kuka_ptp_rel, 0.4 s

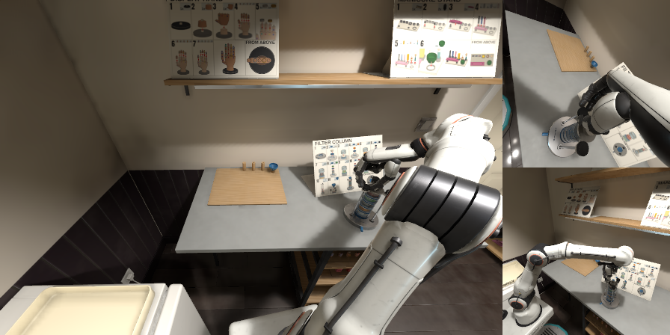R joints 59 23 72 2 108 -130, 456 -411 1110, -1 1 -100, 82 57 0, 19, tips 20 46 177, 34 86 178, 9 87 179, -14 57 94, -30 55 85. Torso joints 469. Base. Camera 28 140 1553, 81 -14 -57, -17 -99 0

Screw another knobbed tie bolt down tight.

PTP_REL {A1 -1.11, A2 -13.74, A3 17.97, A4 10.05, A5 -31.31, A6 38.64}
GRIP(4.3)
SET_middle({middle_x 1.0, middle_y -0.5, middle_z -0.3})
